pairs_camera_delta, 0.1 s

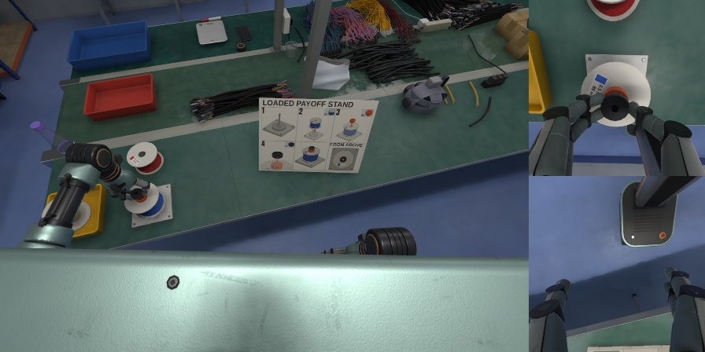R 253 245 659, 0 45 89, -100 -2 1, 126, tips 0 -75 146, 12 74 147, -12 74 147. L -438 59 766, -1 45 89, 98 -18 10, 29, tips 0 22 144, 12 -24 146, -12 -24 146. Base. Camera 842, 0 -45 -89

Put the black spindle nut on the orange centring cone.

R: position x=+0 y=+0 z=+0 | L: position x=+1 y=+1 z=+1 rotation rx=+0.0 ry=+12.9 rz=+24.3 grip=-15 thumb thumb_x=+0 thumb_y=-28 thumb_z=-13 index index_x=+0 index_y=+25 index_z=-9 middle middle_x=+0 middle_y=+23 middle_z=-9 | base forward=+0 left=+0 turn_left=+0.0
